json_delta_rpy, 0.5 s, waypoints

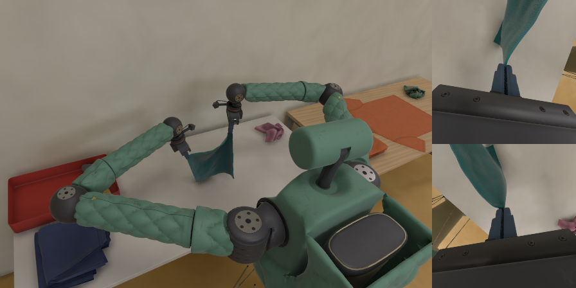R 654 -61 1143, 0 0 -100, 92 -40 0, 3. L 660 170 1048, 0 -35 -94, -100 -1 0, 2. Base. Camera -257 599 1990, 64 -41 -65, -48 -88 9

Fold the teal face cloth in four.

{"right": {"position": {"x": -16.8, "y": -3.9, "z": -21.1}, "rotation": {"roll": -0.1, "pitch": 0.1, "yaw": 15.9}, "grip": 0.04}, "left": {"position": {"x": -22.7, "y": 13.2, "z": 41.6}, "rotation": {"roll": 13.5, "pitch": 0.2, "yaw": -0.2}, "grip": 0.00}}
